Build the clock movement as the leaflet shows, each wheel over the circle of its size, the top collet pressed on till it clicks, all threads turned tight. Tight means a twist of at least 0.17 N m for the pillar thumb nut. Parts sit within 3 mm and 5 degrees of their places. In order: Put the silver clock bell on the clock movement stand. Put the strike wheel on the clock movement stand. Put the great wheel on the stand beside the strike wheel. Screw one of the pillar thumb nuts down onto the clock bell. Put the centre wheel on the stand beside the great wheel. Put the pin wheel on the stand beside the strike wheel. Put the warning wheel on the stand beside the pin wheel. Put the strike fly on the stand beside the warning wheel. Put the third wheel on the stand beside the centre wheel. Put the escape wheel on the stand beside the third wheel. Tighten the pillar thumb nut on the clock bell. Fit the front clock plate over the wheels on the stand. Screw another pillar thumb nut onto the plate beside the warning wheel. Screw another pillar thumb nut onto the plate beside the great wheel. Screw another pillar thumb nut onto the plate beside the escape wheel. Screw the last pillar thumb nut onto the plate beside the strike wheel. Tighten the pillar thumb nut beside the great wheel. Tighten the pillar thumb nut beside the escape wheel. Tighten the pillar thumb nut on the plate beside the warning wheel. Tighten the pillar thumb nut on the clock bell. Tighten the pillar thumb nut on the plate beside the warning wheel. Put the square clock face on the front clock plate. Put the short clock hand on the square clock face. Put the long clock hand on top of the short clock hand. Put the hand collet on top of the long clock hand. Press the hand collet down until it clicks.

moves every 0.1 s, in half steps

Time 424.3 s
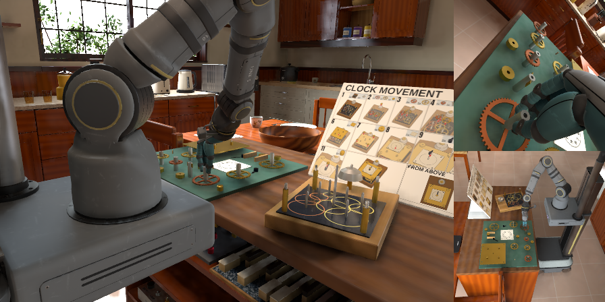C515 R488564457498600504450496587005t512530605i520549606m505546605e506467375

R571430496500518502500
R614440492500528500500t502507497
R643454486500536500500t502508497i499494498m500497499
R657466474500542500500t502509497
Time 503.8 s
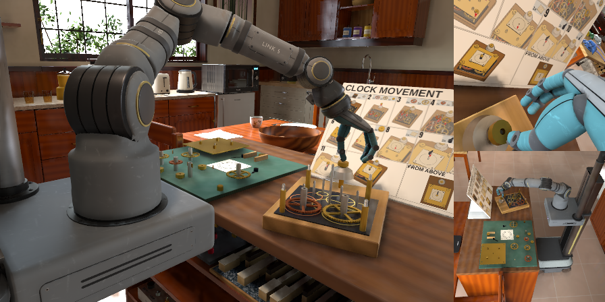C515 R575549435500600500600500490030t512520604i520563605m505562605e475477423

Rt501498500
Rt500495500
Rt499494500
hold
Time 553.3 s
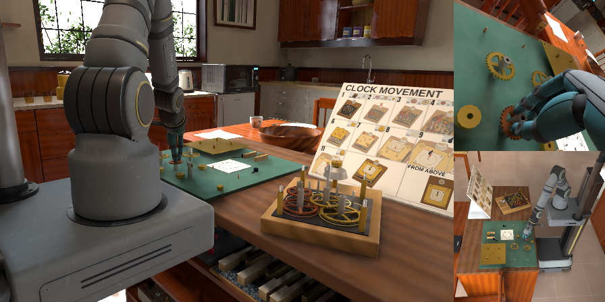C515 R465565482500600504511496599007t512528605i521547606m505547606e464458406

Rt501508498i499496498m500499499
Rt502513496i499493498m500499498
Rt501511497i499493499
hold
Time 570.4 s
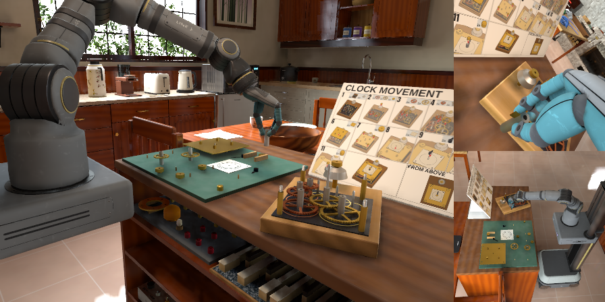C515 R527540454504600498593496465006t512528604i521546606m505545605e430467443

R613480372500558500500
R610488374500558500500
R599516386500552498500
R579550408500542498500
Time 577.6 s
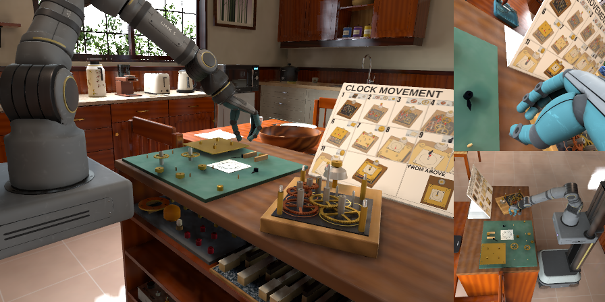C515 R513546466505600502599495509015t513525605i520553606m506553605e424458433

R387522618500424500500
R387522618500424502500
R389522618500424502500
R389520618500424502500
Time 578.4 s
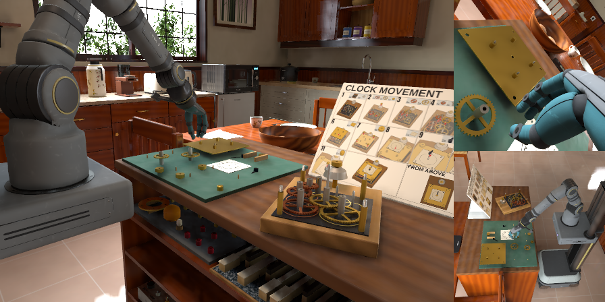C515 R476554505503600503558496582015t513525605i520553606m506553605e430457430

R471532532502480502500
R488522514
hold
hold
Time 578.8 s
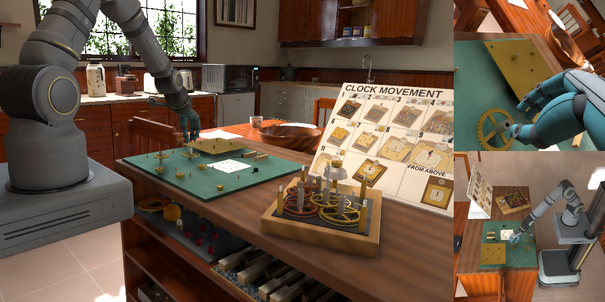C515 R472558509502600504550496586015t513525605i520553606m506553605e433459432

R502500498500500500500
R502500498
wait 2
R502512500t500497500i500504500m500504500
R502524500
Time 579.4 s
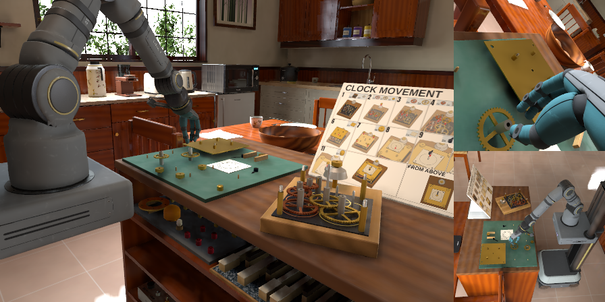C515 R472558509502600504550496586018t513524605i520554606m506555605e433459432

R502534500m500503500
R502536500
R502534500
R502530500
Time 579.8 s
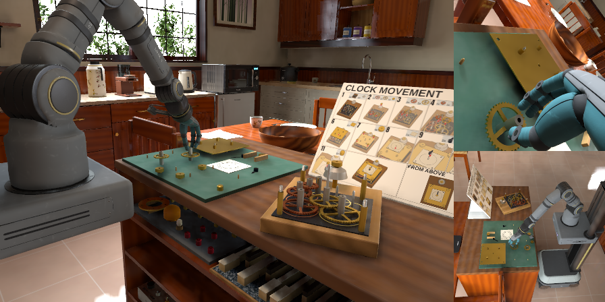C515 R473564509502600504550496586022t513522605i520557606m506557605e434462436

R502520500
hold
hold
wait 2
Rt500506500i500494500m500496500
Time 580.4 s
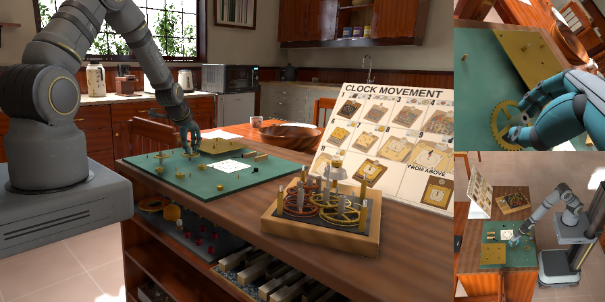C515 R473566509502600504550496586022t513522605i520557606m506557605e435463437

hold
Ri500493499m500495500
Rt500505500i500493499m500495500
Rt500505500i500494500m500495500
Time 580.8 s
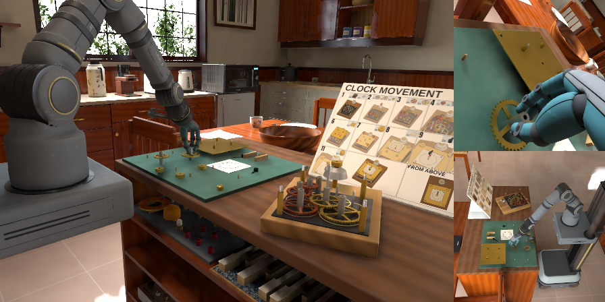C515 R473566509502600504550496586010t513528605i520550605m506552605e435463437

Rt500500499i500499500m500495500
Rt500499499i500501499m500495500
Ri500501499m500495500
Rt500503500i500497500m499500500
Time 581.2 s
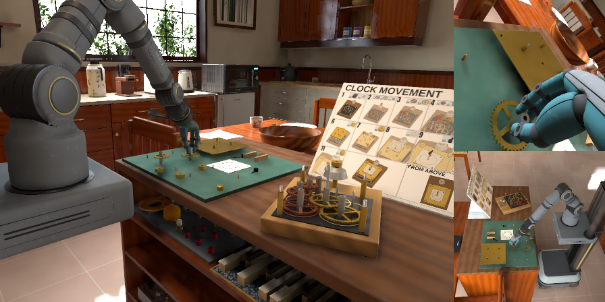C515 R473566509502600504550496586008t513527604i520549605m506547605e435463437

Rt501509498i499495499m499500499
Rt500508498i499496499
Rt500505499m500499499
Rt500505499m500498499
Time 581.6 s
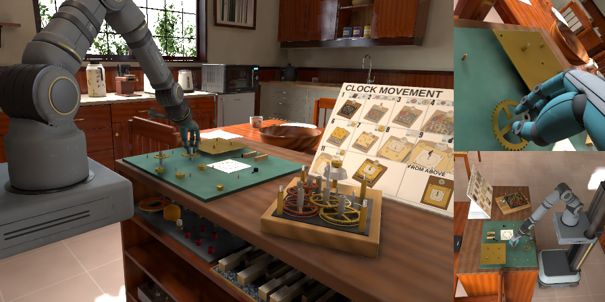C515 R473566509502600504550496586006t512529604i520548605m505547605e435463437

Rt501505499i499496499m500497499
hold
Rm500498499
hold
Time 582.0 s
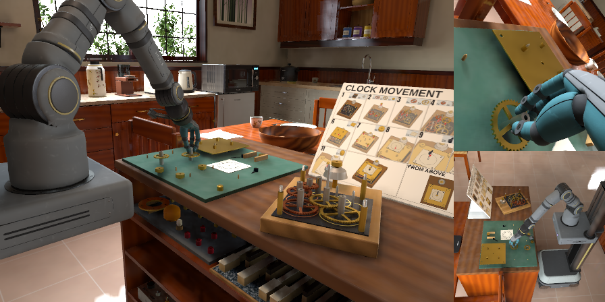C515 R473566509502600504550496586006t513529605i520548605m505547605e435463437

hold
R502482498
R504458499
R513424492500502500500
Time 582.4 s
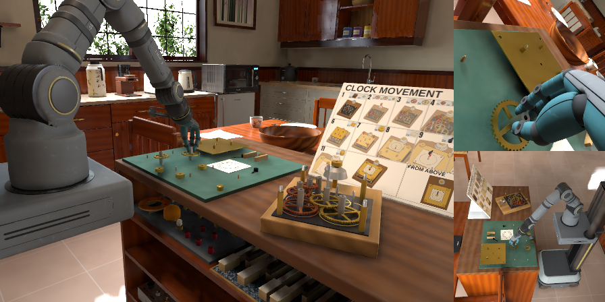C515 R473564509502600504550496586006t513529605i520548606m505547605e434462436

R529402480500506500500
R560406458500512500500t500506498
R592428434500520500500t500507498i500495499m500498499
R616456417500524500500t500508498m500497499
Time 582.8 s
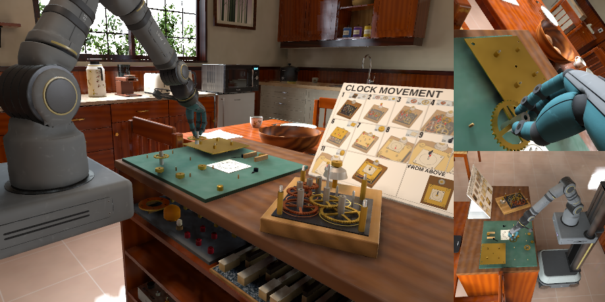C515 R480550504503600504555495584006t512529604i520548606m505547605e435456426

R628476407500528500500i499495498
R631486403500528502500
R629490399500530500500
R627490397500530500500
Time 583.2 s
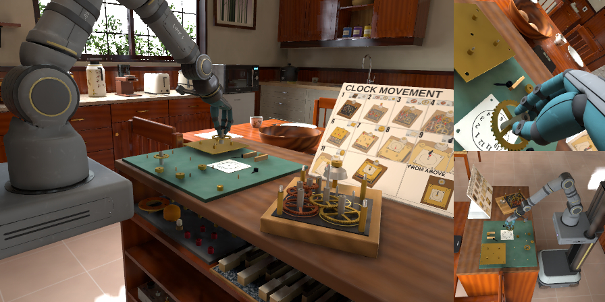C515 R498547492503600503565496576005t512530605i520547605m505547605e442455419

R626492394500530500500
R624490392500530500500
R621492388500530500500
R617490383500530500500
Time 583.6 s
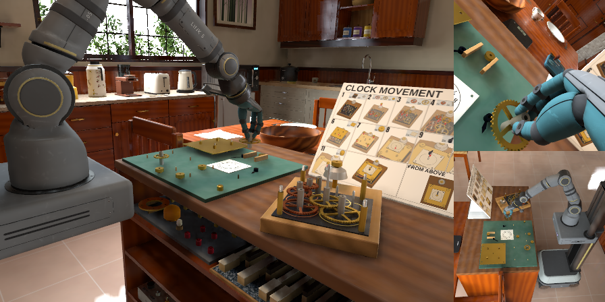C515 R520546473503600503578496562005t512530605i520547605m505547605e448456413

R612492380500530500500
R606490375500530500500
R601492371498530500500
R593490366498532498500
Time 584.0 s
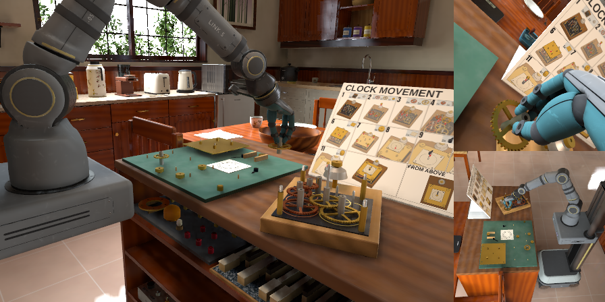C515 R537545454503600502587496549005t512530605i520547605m505547605e454458407

R588492363500532498500
R584492360500532498500
R580492360500530500500
R575498365500530500500
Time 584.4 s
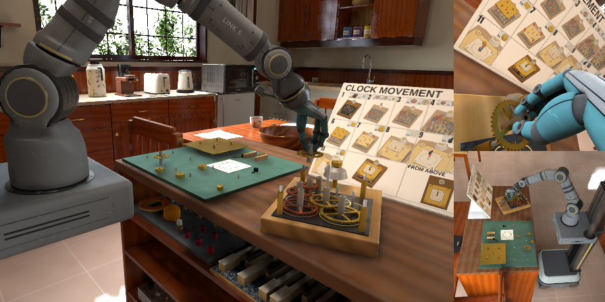C515 R551543432504600502594496533005t512530605i520547605m505547605e458461402

R568506376500526500500
R549524410498520500500
R530536446
R513532478
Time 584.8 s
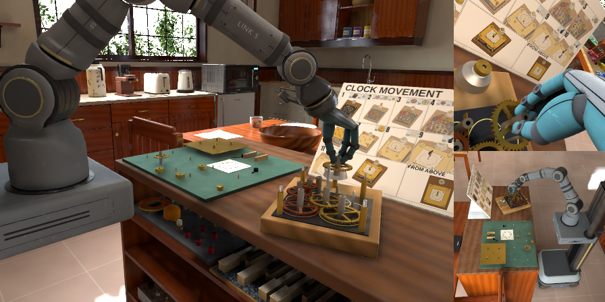C515 R560546415504600501598496522005t512530605i520547605m505547605e463465398

R505520493t502508497
hold
R500502500
hold
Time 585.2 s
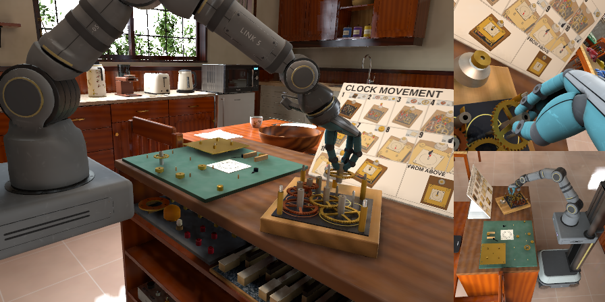C515 R560549414504600501598496521005t512530604i520547605m505547605e465466397

hold
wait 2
R498500502
hold
hold
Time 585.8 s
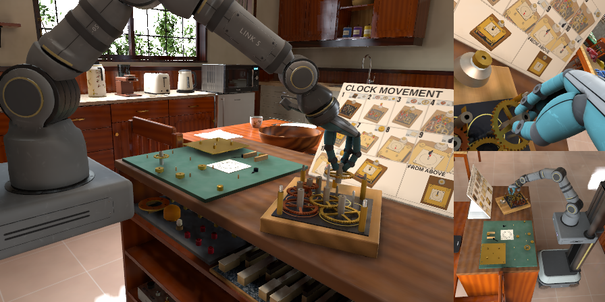C515 R560549414504600500598496521005t512530604i520547605m505547605e465466398

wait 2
R500502500
R500506502502500498500
R500510502503500496500
R500514502503500494500
